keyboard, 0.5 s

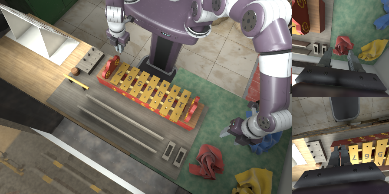R -96 723 529, -2 100 1, 88 2 -48, 10. L 363 669 89, -5 99 -8, 87 1 -49, 50. Base. Camera 1675, 4 93 35, 100 -5 0

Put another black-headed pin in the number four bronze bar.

R> d105 f3 s84 x10
